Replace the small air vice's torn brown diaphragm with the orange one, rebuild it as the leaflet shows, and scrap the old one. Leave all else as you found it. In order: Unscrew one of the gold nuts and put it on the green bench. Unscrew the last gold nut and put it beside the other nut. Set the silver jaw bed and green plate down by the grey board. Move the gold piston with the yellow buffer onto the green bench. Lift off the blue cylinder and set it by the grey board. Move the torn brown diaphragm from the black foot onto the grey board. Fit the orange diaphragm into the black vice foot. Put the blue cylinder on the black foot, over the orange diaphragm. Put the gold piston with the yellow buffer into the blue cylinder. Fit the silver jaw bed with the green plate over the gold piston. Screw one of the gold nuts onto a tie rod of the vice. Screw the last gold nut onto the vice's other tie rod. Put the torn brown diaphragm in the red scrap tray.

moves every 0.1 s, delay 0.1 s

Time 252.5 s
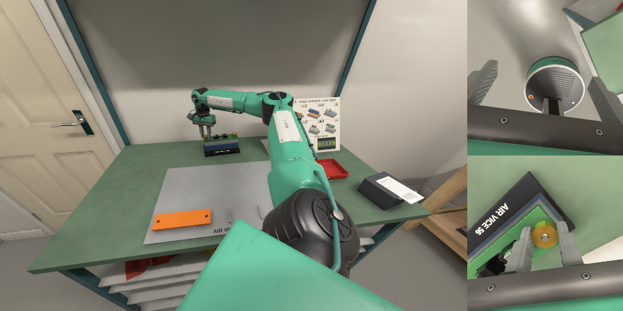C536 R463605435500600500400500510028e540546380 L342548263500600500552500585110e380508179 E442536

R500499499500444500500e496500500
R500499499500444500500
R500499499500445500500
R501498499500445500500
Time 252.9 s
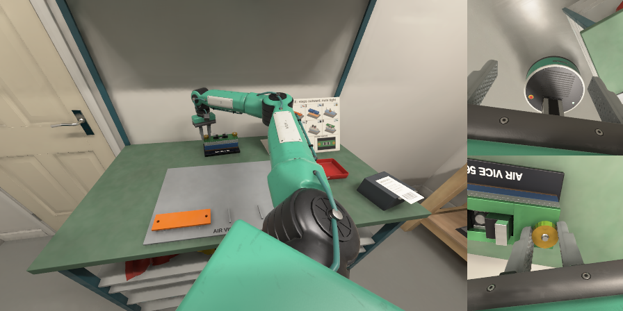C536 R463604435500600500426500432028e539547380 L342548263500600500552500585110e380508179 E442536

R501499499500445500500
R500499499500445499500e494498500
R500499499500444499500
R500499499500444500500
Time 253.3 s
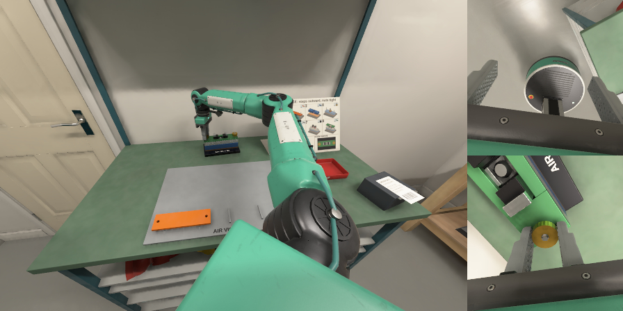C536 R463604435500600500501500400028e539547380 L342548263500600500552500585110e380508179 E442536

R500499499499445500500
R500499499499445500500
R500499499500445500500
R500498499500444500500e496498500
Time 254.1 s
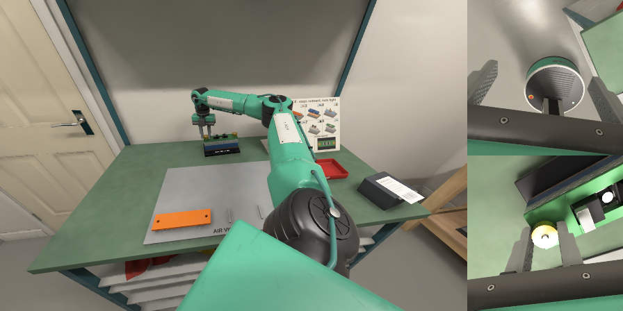C536 R463604435500600500600500501028e539548380 L342548263500600500552500585110e380508179 E442536

R500498499500445500500e496499500
R500499499500449500500
R500499499500468500500
R501499499500489500500
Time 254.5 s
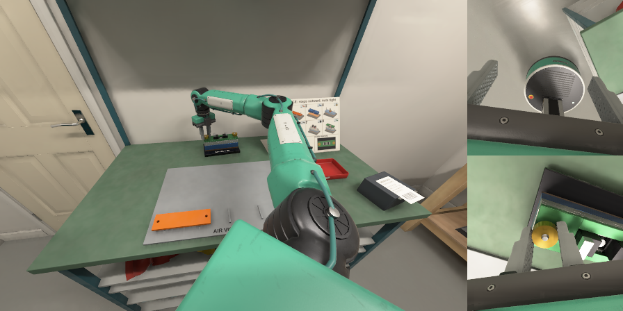C536 R463604435500600500570500572028e539549380 L342548263500600500552500585110e380508179 E442536

R501499499500498500500
hold
R500499499500500500510
R500499499500500500509
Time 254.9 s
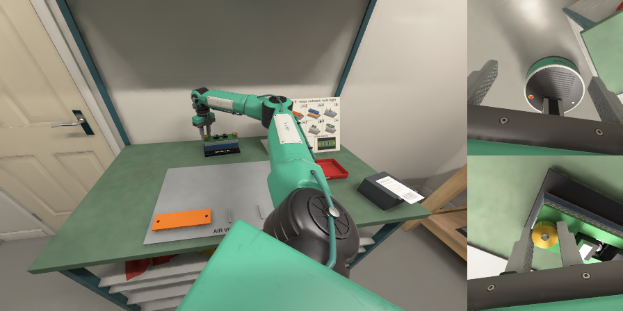C536 R463604435500600500568500573038e539549380 L342548263500600500552500585110e380508179 E442536

R500498498500504500500
R500498498500523500500
R501498498501544500500
R501498498501553500500
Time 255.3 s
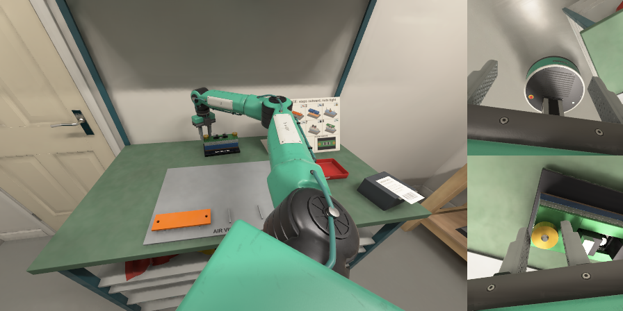C536 R463604435500600500589500546037e539549380 L342548263500600500552500585110e380508179 E442536

R500498498500555500500e495497500
R500499499500556500500
R500498499501555500500
R501499498501555500500
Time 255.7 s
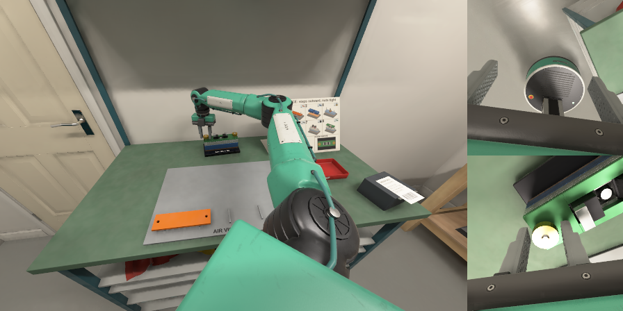C536 R463604435500600500597500474037e539548380 L342548263500600500552500585110e380508179 E442536

R501498498501555500500e496496500
R501498499500555500500
R500498499500555501500
R500499498501555500500
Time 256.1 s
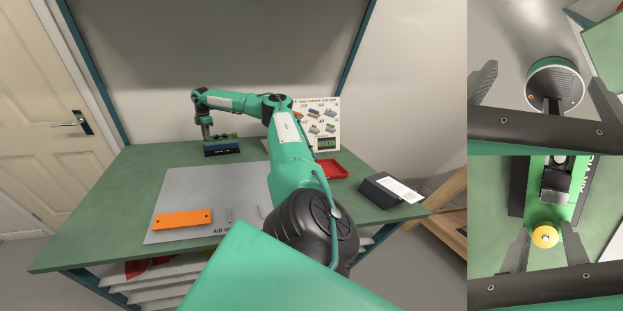C536 R463604435500600500546499411037e539547380 L342548263500600500552500585110e380508179 E442536

R500499498501555500500
R500498498501555500500e496496500
R501498499501556500500
R500498499501555500500
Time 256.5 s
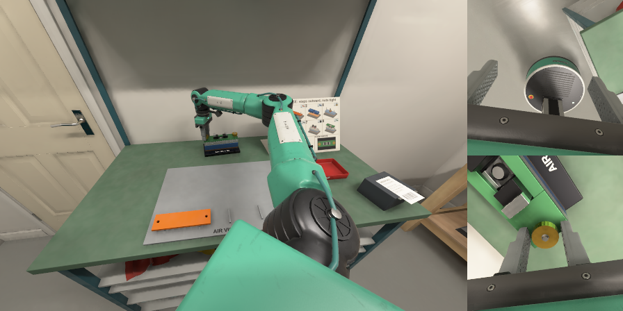C536 R463604435500600500465500407037e539547380 L342548263500600500552500585110e380508179 E442536

R501499499500555500500
R501499499500555500500e495497500
R501499498500555500500
R500498498501555500500
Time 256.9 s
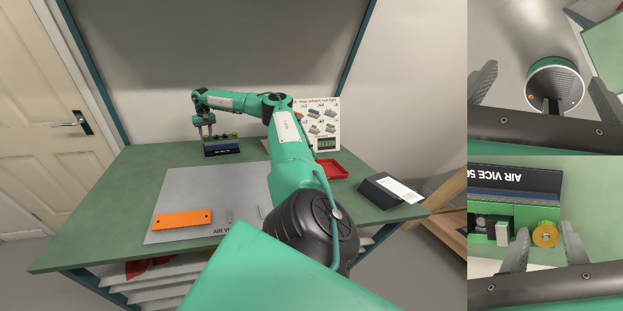C536 R463605435500600500404500473037e539546380 L342548263500600500552500585110e380508179 E442536

R500498498501555500500
R500498498500555500500e495498500
R501498499500555500500
R500498499501555500500
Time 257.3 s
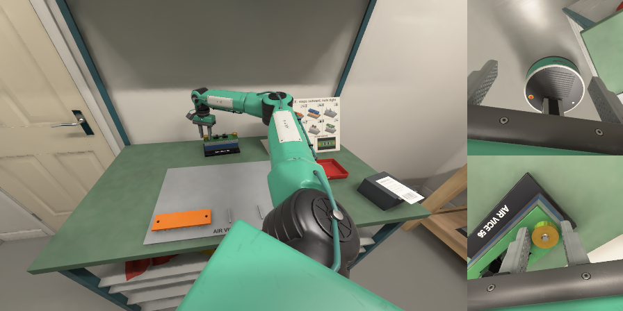C536 R463604435500600500416500554037e539545380 L342548263500600500552500585110e380508179 E442536

R501499499501555500500e495495500
R501499498500555500500
R500497498500555500500
R500498498500556500500
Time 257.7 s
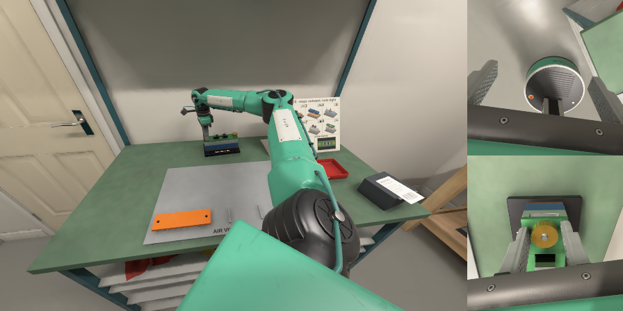C536 R463604435500600500483500599037e539544380 L342548263500600500552500585110e380508179 E442536

R501499499500552500500
R501499499500532500500
R501499498500511500500
hold
